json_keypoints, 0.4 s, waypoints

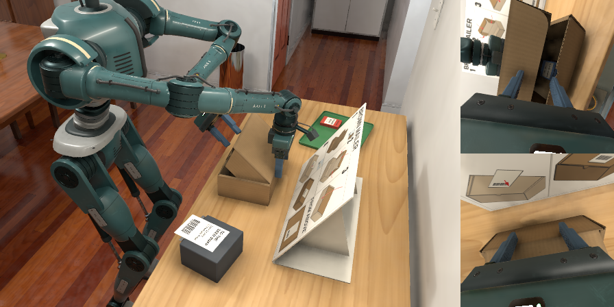R 591 -40 72, 1 0 -100, -7 -100 0, 85. L 426 -7 124, 78 -36 -51, -54 3 -84, 53. Base. Camera 664 -1048 831, -18 79 -59, 97 23 1
{"right": {"points": [589.9, -39.7, 192.1, 595.2, 12.0, 72.0, 587.7, -92.3, 72.2]}, "left": {"points": [332.6, 36.8, 185.0, 406.5, -5.4, 92.8, 446.0, -7.6, 154.6]}, "base": [0.0, 0.0, 0.000]}

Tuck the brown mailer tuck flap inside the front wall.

{"right": {"points": [589.6, -39.2, 191.4, 593.8, 12.6, 71.3, 587.0, -91.8, 71.6]}, "left": {"points": [327.6, 27.0, 161.0, 401.5, -6.7, 65.3, 442.7, -8.8, 126.1]}, "base": [0.2, 0.1, 0.000]}
